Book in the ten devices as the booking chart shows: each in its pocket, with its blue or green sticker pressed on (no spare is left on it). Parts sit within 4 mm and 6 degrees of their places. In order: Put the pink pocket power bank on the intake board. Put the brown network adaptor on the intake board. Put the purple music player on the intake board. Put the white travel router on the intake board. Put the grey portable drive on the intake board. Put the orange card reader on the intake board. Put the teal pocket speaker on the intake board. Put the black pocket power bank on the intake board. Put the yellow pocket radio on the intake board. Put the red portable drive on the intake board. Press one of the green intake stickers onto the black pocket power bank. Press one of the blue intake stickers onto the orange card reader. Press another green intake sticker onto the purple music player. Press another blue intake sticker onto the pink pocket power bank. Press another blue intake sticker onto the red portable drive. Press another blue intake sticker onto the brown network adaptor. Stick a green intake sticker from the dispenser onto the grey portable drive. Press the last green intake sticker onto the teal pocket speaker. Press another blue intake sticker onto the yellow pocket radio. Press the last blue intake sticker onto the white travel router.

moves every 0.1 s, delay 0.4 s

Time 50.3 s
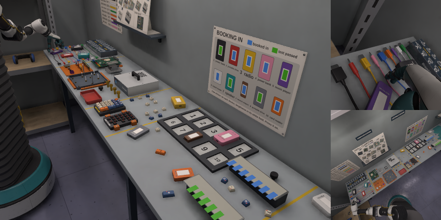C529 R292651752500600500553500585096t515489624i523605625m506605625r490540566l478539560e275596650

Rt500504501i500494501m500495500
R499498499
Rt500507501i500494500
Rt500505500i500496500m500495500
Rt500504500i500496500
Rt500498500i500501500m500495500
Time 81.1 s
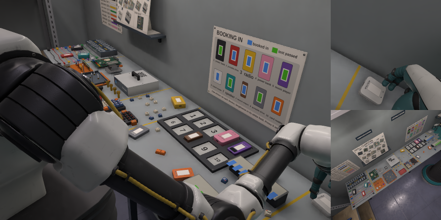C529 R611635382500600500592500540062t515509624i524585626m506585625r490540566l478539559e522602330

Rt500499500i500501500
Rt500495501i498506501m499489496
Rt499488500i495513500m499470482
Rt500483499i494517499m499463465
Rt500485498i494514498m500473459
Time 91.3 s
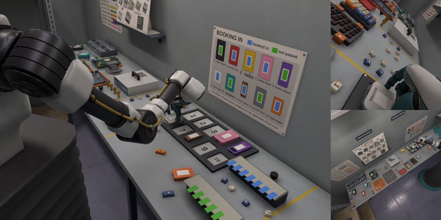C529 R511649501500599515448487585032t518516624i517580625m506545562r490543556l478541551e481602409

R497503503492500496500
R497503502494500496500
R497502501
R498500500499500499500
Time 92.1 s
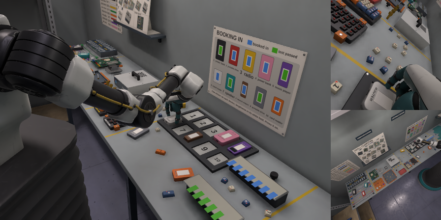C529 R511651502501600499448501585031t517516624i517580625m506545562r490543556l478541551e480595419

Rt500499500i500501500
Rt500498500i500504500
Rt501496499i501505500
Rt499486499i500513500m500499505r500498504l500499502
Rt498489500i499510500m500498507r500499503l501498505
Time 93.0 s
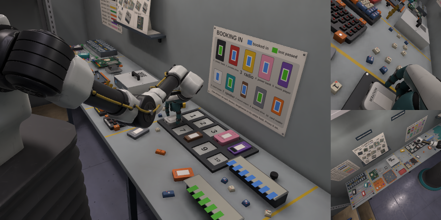C529 R511651502501600499448501585047t517506624i516590626m506544565r490542558l478541552e480595419

R492463496500498501500i500499500m500500502r500500502l501500502
R484461491501496501500r500500502
R471471483500493501500l501500502
R460484477500490501500r500499501
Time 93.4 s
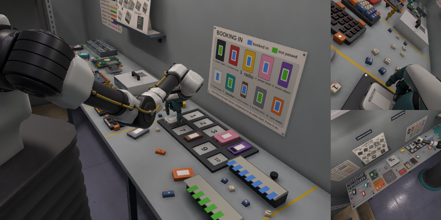C529 R511648502502600499448501585048t515504624i515590626m506544573r490541563l478540556e480595419

R453494474500489501500r500499501
R452498474500488500500l500499501
R451499473499488500500
R452499474499488500500
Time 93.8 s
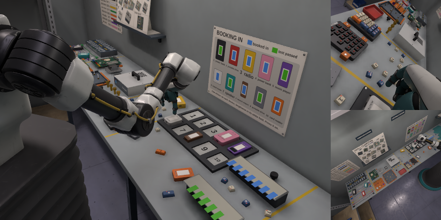C529 R504635498501600500442500582047t515504624i515589626m506543574r490541565l479540559e479599415

R458499477499490501500
R467499482500492501500
R481499490
hold
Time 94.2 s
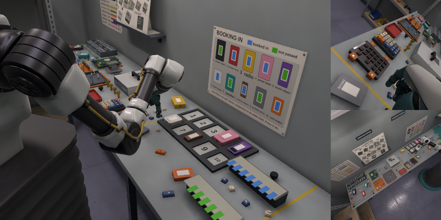C529 R485635487501600500430501572047t515504624i515589626m506543574r490540566l478539560e470609406

hold
hold
hold
hold
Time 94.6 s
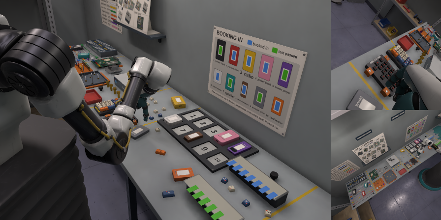C529 R475635481500600501424500565047t515504624i515589626m506543574r490540566l478539560e462614402

R499499500
hold
R499499500
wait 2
Ri500501500m500500501
Rt500496500i502505500m500501511
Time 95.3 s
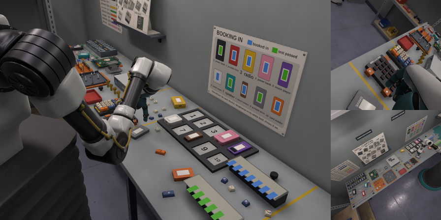C529 R475635481500600500424500565047t515504624i515589626m506543574r490540566l478539560e461614402

Rt500491500i505511500m499509531
Rt500486499i506510500m499538546
Rt500488499i506511499m500559538
Rm501546519
Rm501527502
Rt500499500m501511499
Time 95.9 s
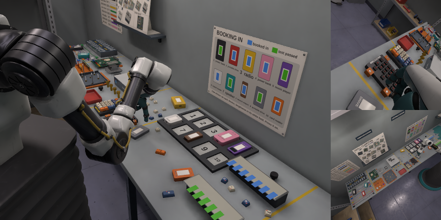C529 R475635481500600500424500565059t515498624i519598626m505547597r490540566l478539560e461614402

hold
R499506500t500511501i500485501m500488500
R499519500500501500500t500513501m500488500
R499531499t500514501i500487500m500488500
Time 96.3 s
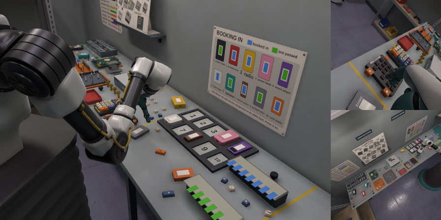C529 R475635481500600500424500565096t515488623i523605624m506601625r490540566l478539560e461614402

R499536499i501496500m500495500
R500533499500501499500i501496500m500495500
R500524499t500503498m500495500
R499514499t500501500i500496500
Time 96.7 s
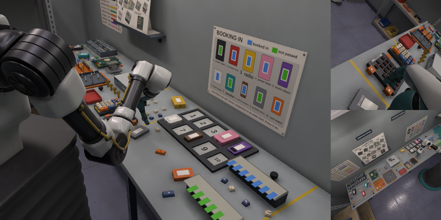C529 R475640481500600500425500566080t515497624i523591626m506594625r490540566l478539560e461614401

Rt501517500i499490500m500489499r500501498l501501498
R498500500t500506500i499497500m500497500r500500499l501500500
R499499500500500500500t501517499i499493500m500493499r500500498l500501498
Rt500493500i500505500m500505501r500500501l500500501
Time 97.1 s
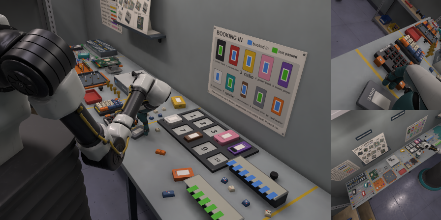C529 R475652481500600500425500566067t515505624i524587625m506588625r490540566l478539560e459616399

Rm500504500
Rt499490499i501506499m500505500
Rt500496500i500502500m500502500
Rt500505500i500495500m500495500
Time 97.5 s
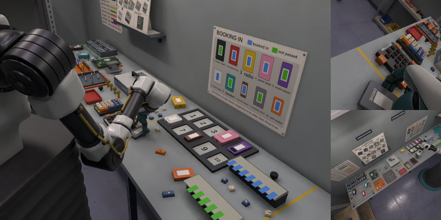C529 R475653481500600500425500566049t515516625i523581626m506581625r490540565l479539558e459616398

Rm500495500
Rt500505500m500495500
Rt500504500i500495500m500495500
Rt500503500i500495500m500495500
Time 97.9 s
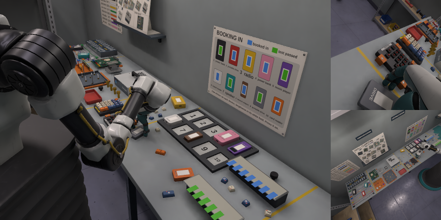C529 R475653481500600500425500566064t515507624i524586625m506586625r490540566l479539560e459616398

Rt500504500i500495500m500495500
Rt500507499m500497499
Rt501525495i499490498m500490497r500500498l500500498
Rt503540488i498482496m500482494r500500497
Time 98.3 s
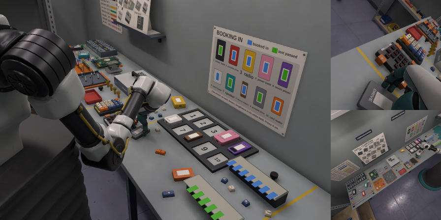C529 R475653481500600500425500566051t515513625i523579625m506579625r490540566l479539560e459616398

Rt504544485i498478495m499479493l501500497
R499495500t505545484i498475494m499476492r500500497
R498484500r500500497l501501498
R499470499l501500498
R504459497i498476494r500500497l500500498
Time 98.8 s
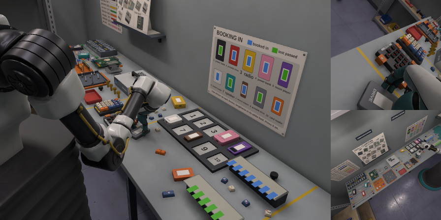C529 R475653481500600500425500566046t515516624i523577625m507577625r490540564l478539558e459616398

R511457494500501500500
R526466488500504500500r500501497l500500498
R539479483499506500500
R549490478499506500500r500501498l500501498
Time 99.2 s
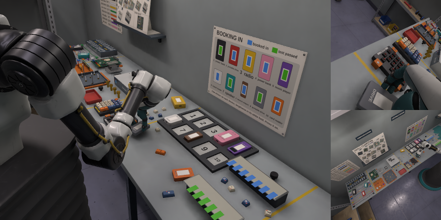C529 R475646481500600500425500566045t515516625i524576625m506576625r490540561l479540555e460616399

R552495477500506500500
R552498477501507500500
R551498478500507500500t505545483r500501499l500501499
R551499477500507500500
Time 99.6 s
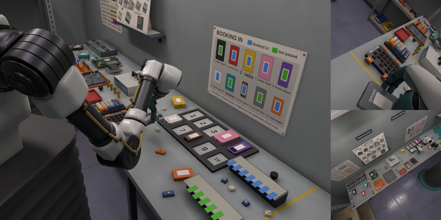C529 R487635476501600499429501570045t515516625i524576625m506576625r490541558l479540553e471614397

R552498477500507500500
R552498477500507500500r499501499
R551499478500507500500
R548503479501507499500
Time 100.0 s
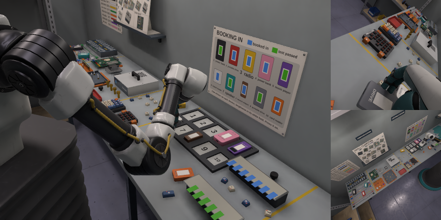C529 R508635468500600499436501577045t515516625i524576625m506576625r490542557l478541552e490608384

R543508481501506499500
R528517487
R513521494500502500500
R503516498
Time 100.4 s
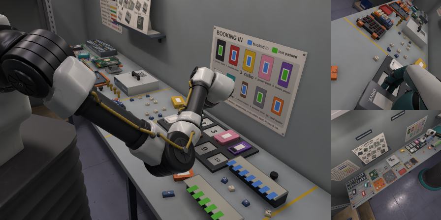C529 R530635459500600500443500582045t516516625i524576625m506577625r490543556l478541551e504599375

hold
hold
hold
R499498500506500500500
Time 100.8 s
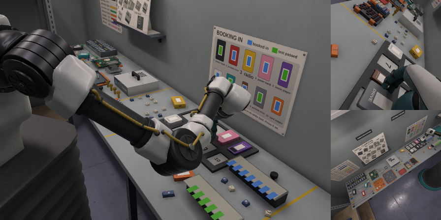C529 R540642455500600500448500585045t516516625i524576625m506577625r490543556l478541551e507596373

R499500500511500500500
R499505499513499500500
R499509499510499501500
R499510499506500501500
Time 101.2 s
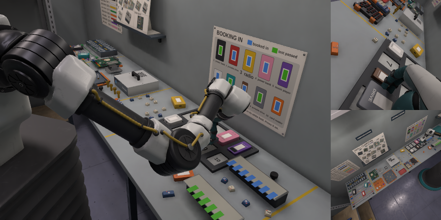C529 R540643455500600501448499585045t516516625i524576625m506577625r490543556l478541551e507596373

R499508500
R499507500
R499506500
R498503499
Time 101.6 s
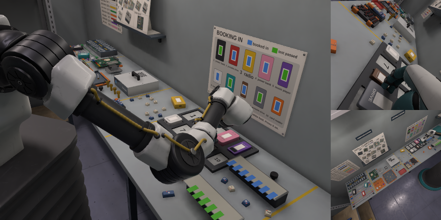C529 R540646455499599515447486584045t516516625i524576625m506577625r490543556l478541551e508595367

R498501498
R498500497
R498499496499500500500
R499499497498500502500
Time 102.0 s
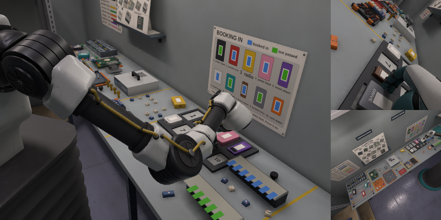C529 R540649456499599517447485584045t516516625i524576625m506577625r490543556l478541551e507596367

R500499498498500503500
R499499500497499503500
R499499501495499502500
R499500502492500499500
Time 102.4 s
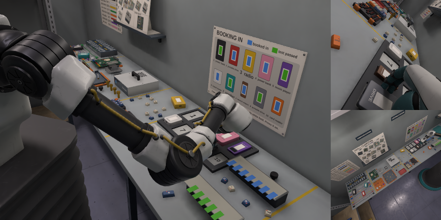C529 R540650455498599516447486584045t516516625i524576625m506577625r490543556l478541551e507596366

R498500503491500496500
R497500503492500495500
R498498503494500496500
R498498502496500498500
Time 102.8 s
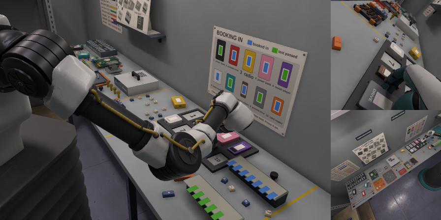C529 R540651454495599510447488584045t516516625i524576625m506577625r490543556l478541551e507596370

hold
hold
hold
Rt501524495i499488498m500488497
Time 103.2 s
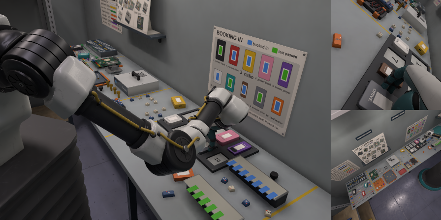C529 R540651455500600500447500585045t516516625i524576625m506576625r490543556l478541551e504598375

Rt500501500i500499500m500499500
Rt500498500i500502500m500502500
Rt500497500i500504500m500504500
Rt500490499i500511500m500510500r500499502l500499501
Rt500482499i500519500m500519500r501497503l500499504
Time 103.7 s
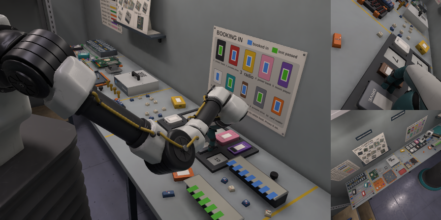C529 R540651456500600499447501585046t516515625i524577625m507577625r490543556l478541551e504599376

Rt500488500i500512500m500512500r500498506l500499503
Rt500495500i500504500r500499504l501499505
Rt499501500m500499500r500500503l501500503
Ri500499500r500500502l500500503
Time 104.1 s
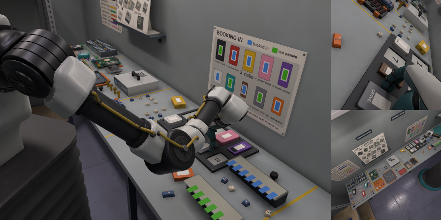C529 R540651456500600499447501585062t516508624i524585626m507584625r490542557l478541552e504599376

R499490499t500501500r500500502l500500502
R499476499500501500500t500501500r500500502
R498465496500505500500r500500502
R495460491500513500500r500500502l501500501
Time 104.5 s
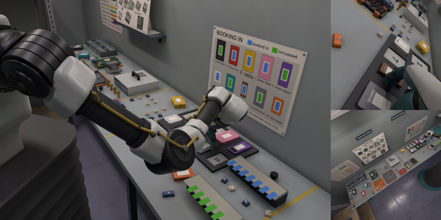C529 R540651456500600499447501585079t515499624i524593626m507593625r490540562l478540557e504599376

R490466485500521500500r500500502
R487478480501528500500l501499501
R485490478501531500500
R485496479500532500500
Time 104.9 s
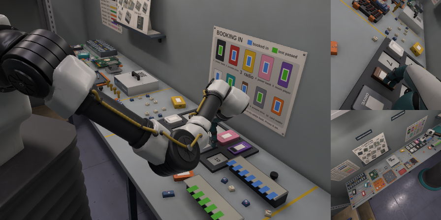C529 R540642455500600499451501587078t515500624i524593626m507593626r490540565l478540558e506597373

R485498481500532501500
R485499481500531501500
R485499481501531501500
R486499481501531500500
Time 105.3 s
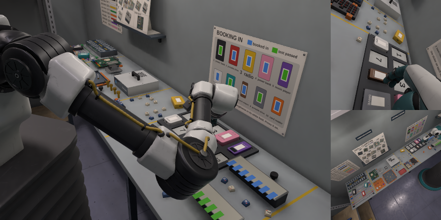C529 R536635447501600500487500599077t515501624i524593626m507593626r490540566l479539560e512588351

R486498481500532500500
R486498480500533500500
R486499479500533500500
R486499479500533500500
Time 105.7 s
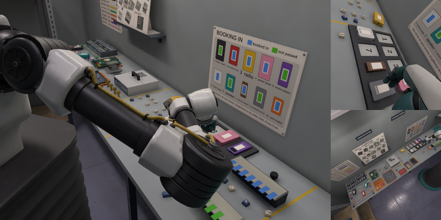C529 R530635439500600500528500596077t515501624i524593626m507593626r490540566l479539560e514576337

R486499479500533500500
R486499480500534500500
R486500480499533500500
R486500481499531500500
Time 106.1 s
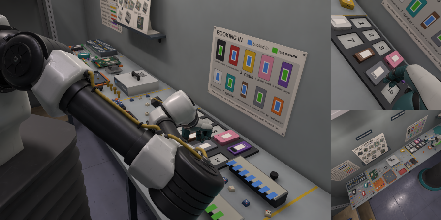C529 R525635430500600500567500574077t515501624i524593626m507593626r490540566l479539560e510579331

R487500484499527500500
R492500491499517501500
R496500497
hold
